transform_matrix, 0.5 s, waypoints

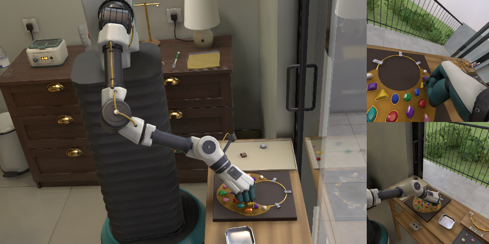R 362 -609 40, 17 -3 -98, 65 -75 14, 0, tips 21 44 80, 18 46 124, 6 43 74, -10 40 67, -22 39 60. Base. Camera 147 -1714 1086, 3 84 -54, 99 -10 -10
matrix: 0.740 0.650 0.174 0.362 0.664 -0.747 -0.028 -0.609 0.112 0.136 -0.984 0.040; gripper: 0.000; thumb: 0.021 0.044 0.080; index: 0.018 0.046 0.124; middle: 0.006 0.043 0.074; ring: -0.010 0.040 0.067; little: -0.022 0.039 0.060
base: 0.000 0.000 0.000

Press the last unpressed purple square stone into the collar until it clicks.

matrix: 0.814 0.556 0.171 0.378 0.570 -0.820 -0.048 -0.625 0.113 0.136 -0.984 0.043; thumb: 0.021 0.044 0.081; index: 0.016 0.048 0.125; ring: -0.010 0.040 0.066
